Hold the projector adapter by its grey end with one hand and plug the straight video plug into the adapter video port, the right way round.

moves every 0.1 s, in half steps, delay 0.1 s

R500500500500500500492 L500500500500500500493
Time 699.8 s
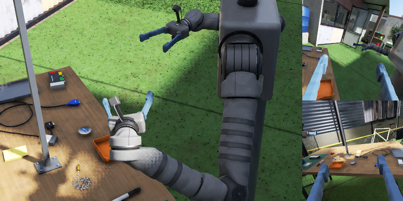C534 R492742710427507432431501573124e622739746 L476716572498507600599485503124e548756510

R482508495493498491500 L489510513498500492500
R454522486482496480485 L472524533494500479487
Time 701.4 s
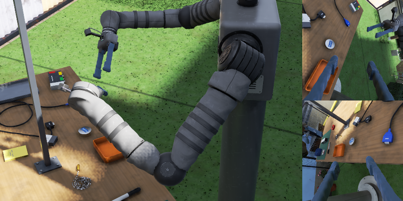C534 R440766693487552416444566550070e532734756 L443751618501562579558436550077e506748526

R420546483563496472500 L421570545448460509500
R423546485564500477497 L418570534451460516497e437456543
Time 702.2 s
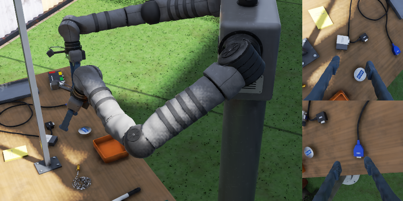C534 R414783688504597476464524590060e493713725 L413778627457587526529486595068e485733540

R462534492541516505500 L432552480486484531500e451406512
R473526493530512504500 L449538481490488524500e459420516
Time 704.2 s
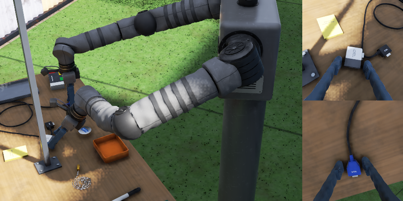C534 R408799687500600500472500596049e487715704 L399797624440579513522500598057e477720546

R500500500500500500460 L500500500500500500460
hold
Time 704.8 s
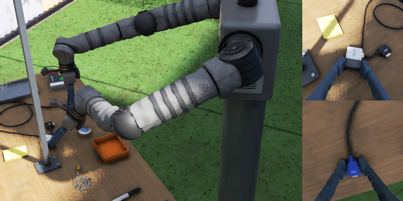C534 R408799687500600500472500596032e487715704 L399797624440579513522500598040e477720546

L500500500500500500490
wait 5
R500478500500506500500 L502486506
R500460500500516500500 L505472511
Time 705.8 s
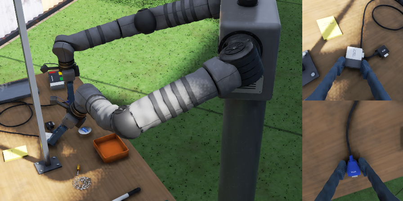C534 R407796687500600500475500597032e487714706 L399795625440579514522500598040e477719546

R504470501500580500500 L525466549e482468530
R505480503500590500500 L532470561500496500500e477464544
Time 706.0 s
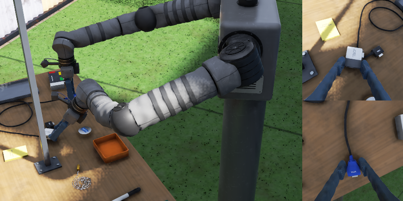C534 R408792688500600500497500600032e488713708 L401791628440579513521500598040e476718546

R505486503500594500500 L537478572e477464559
R507490502500596500500e504498513 L542488580500496500500e478468569
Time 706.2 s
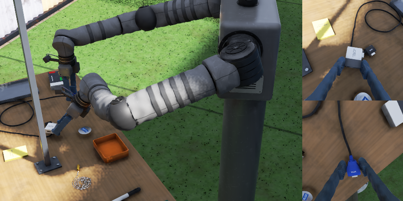C534 R408790688500600500517500599032e488713710 L403789632440579513521500598040e474715550

R505494503500596500500e502494514 L543496583e482474576
R507498502500596500500e502496514 L543500583500496500500e486480581
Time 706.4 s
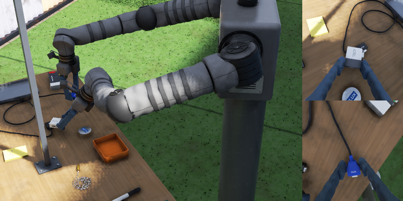C534 R409789688500600500550500587032e488713711 L407787641439579512520500598040e472712555

R505502503500596500500 L542504582499496498500e492486581
R507504502500596500500e503502510 L540508580e495484585
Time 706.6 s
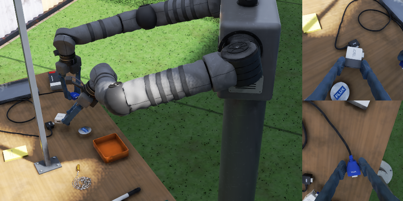C534 R409789688500600500567500574032e488713712 L410787646439579512519500598040e471710562

R505508503500596500500e504504507 L534512576500498500500e497482584
R505510503500592500500 L525516566500498500500e500480579
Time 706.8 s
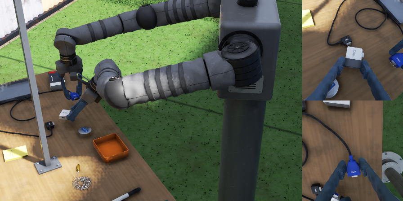C534 R410789688500600500589500546032e489713713 L414788655440579511517500598040e470709569

R505512503500584500500 L514516556500498500500e502482572
R504514501500572500500e503506503 L506516548e504484565
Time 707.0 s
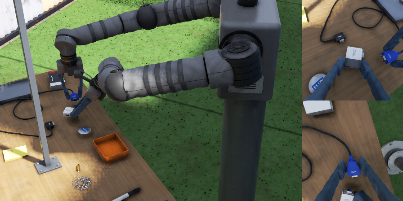C534 R410790689500600500598500520032e489713713 L416790660439579510517500599040e470707576

R503520495500558500500e502506499 L495512541e507484560
R502522493500542500500 L490510536e507484552
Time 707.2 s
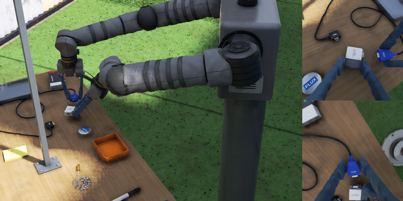C534 R411791689500600500600500504032e489714713 L417791663439579510516500599040e470706582

R502516491500526500500 L490506522500500500500e506490536
L493502510e503494518
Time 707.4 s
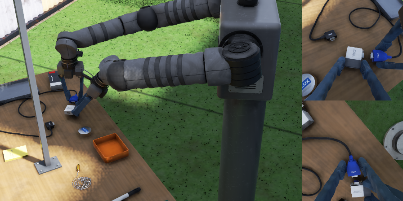C534 R411793688500600500599500487032e489715713 L415792667439579510516500599040e471704587

hold
hold
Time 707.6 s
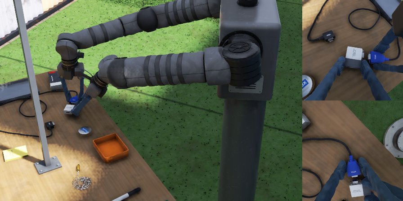C534 R411794688500600500599500484032e489715712 L415792668439579510516500599040e471703589

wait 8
R496498495
R495498489502502499500
R496498485
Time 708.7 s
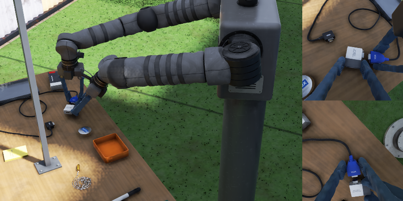C534 R411794687500600500599500484032e489715712 L415792668439579510516500599040e471703589

R498498484
R499500488 L501500502
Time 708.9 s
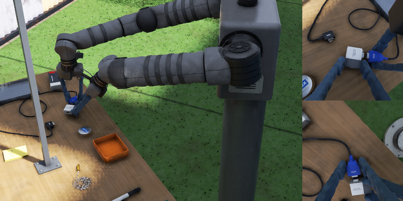C534 R410794686500600501599500483032e489715710 L415792668439579510516500599040e471703589

R497500490 L501500504
R499500490 L504500505
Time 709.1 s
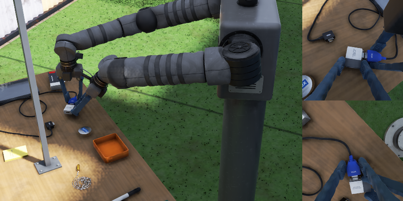C534 R410794685500600501599500483032e488715709 L415792668439579510516500599040e471703589

R499498488498500501500 L504500507500502500500
R499498484 L505498511502504501500
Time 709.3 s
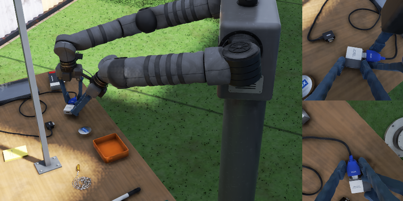C534 R410794685500600501599500483032e488715709 L415792668439579510516500599040e471703589

R500498477496498501500 L504498513502506501500
R501498473496498499500 L505496517
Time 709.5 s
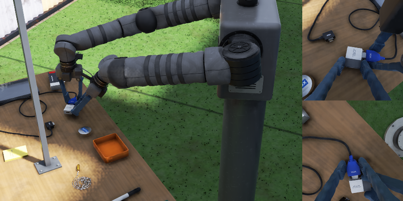C534 R410794684500600501599500483032e488715709 L415792668439579509515500599040e471703589

R501498468 L506496521504508499500
R503498468496496499500 L505494524
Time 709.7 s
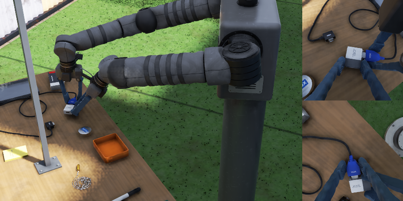C534 R410794684500600501599500483032e488715708 L415792668439578509515500599040e471704589

R503498468494496500500 L505494526504510501500
hold
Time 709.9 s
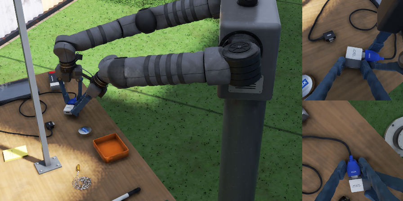C534 R410794683500600501599500483032e488715708 L415792668439579509515500599040e471703589

hold
hold
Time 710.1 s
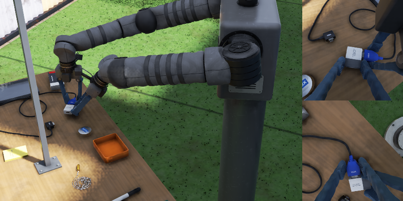C534 R410794683500600501599500483032e488715708 L415792668439579509515500599040e471703589

R503498480496498499500 L506496519504508501500
R502500487498498499500 L504498513502508499500
R500500492 L503500510502506499500
R499500496500498500500 L501500504500504500500
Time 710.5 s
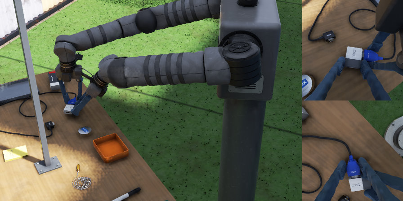C534 R410794683500600501599500483032e488715708 L415792668439579509515500599040e471703590

R499500502 L499502498500502500500
R500500506502500499500 L499502496500500500500
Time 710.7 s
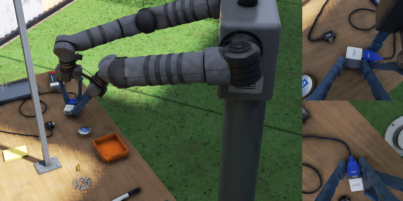C534 R410794683500600501599500483032e488715708 L415792668439579509515501599040e471703589

L498502494
hold
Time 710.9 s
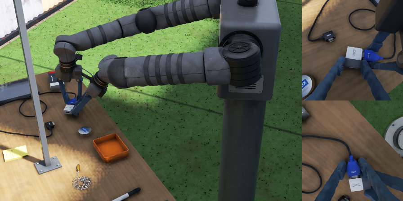C534 R410794683500600501599500483032e488715708 L415792668439579509516501599040e471704589

hold
hold
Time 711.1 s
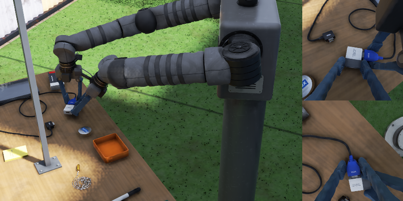C534 R410794683500600501599500483032e488715707 L415792668439579510516500599040e471704589

R501508504 L499510498
R501516502500500500500 L502518499500500500500
R500524500 L502526499
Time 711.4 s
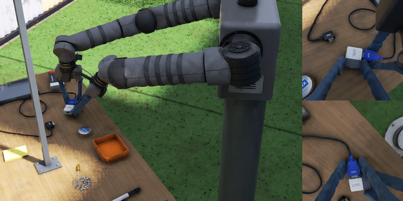C534 R410794683500600501599500483032e488715707 L415792668439579510516500599040e471704589

R500524500500500500517 L502526499e504506513
R500518500
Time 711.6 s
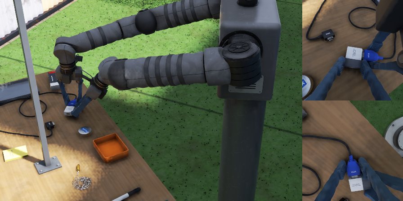C534 R410796683501600501599500483032e488716706 L415795668439579510516500599040e472705589

L500510500
L500502500
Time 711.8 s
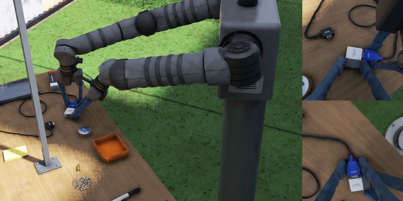C534 R410798683501600501599500483032e488716705 L415797668439579510516500599040e472705590

hold
hold
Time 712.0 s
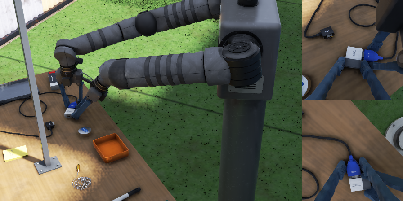C534 R410798683500600501599500483046e488716705 L415797668439579510516500599040e472705591

hold
hold
R501478504
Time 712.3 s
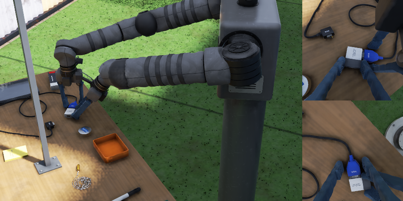C534 R410798683500600501599500483049e488716705 L415797668439579510516500599040e472705591

R501454510 L500500500500500500515
R503428524
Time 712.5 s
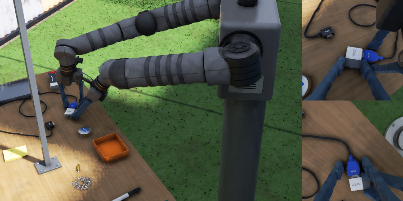C534 R410798683501600501599500483049e488716706 L415797668439579510516500599040e472705591

R506414536500500500521
R508408543
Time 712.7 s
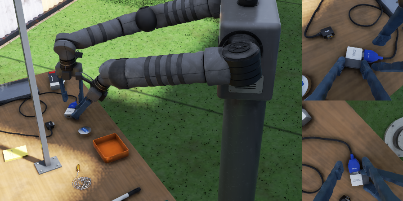C534 R410790685500600501599500483049e488714710 L415797668439579509516500599040e472705591

R507408548 L502498499
R508416543 L514490498
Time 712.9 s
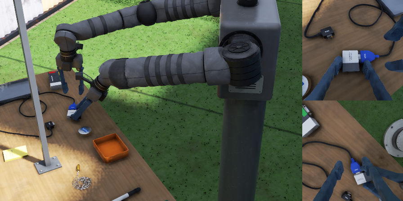C534 R410784688500600502599501483049e489710716 L415797668439579509516500599055e472705591

R507430538 L527476494
R505454524 L541456492
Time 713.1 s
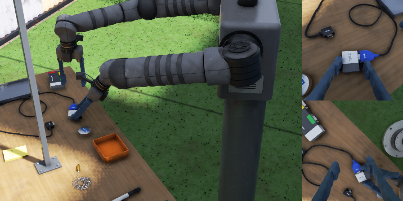C534 R411775693500600501599501483070e489706721 L416796668439579510516500599055e472705590

L545440491500500500525
L548432493
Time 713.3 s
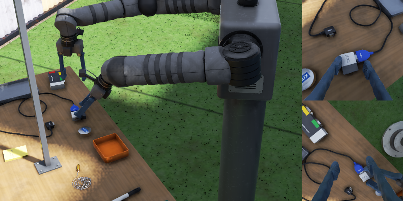C534 R412771695500600501599500483070e490703723 L420792667439579510516500599055e471702589

R501500502 L546430493
L542434494
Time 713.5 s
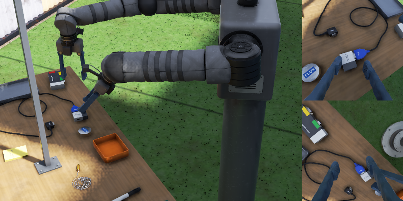C534 R412771695500600501599500483070e490703724 L424786667439579510516500599055e470697587

L536442496
L524462495
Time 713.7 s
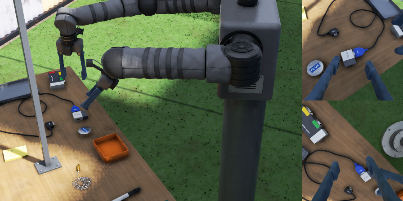C534 R412771695500600501599500483070e490703724 L428780666439579510516500599078e469692585

hold
hold
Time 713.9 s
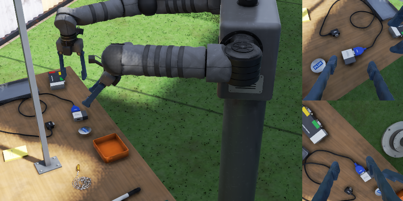C534 R412771695500600501599500483070e490703724 L430777666439579510516500599080e469689585

hold
hold
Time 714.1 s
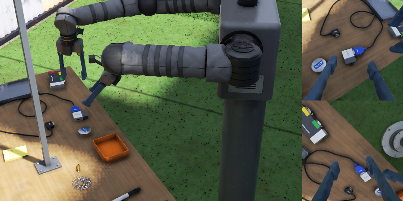C534 R412771695500600501599500483070e490703724 L430777666439579510516500599080e469688584

hold
hold
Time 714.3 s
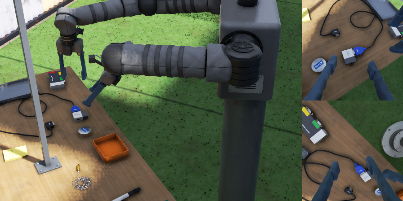C534 R412771695500600501599500483070e490703724 L430777666439579510516500599080e469688585

hold
hold
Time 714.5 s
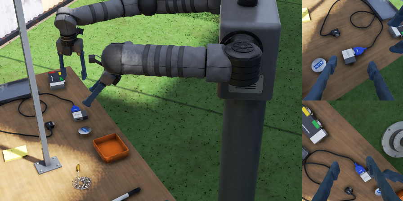C534 R412771695500600501599500483070e490703723 L430777666439579510516500599080e469688585

hold
hold
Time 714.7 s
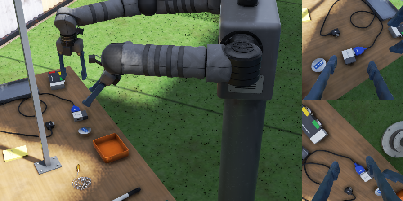C534 R412771695500600501599500483070e490703723 L430777666439579510516500599080e469688585

done
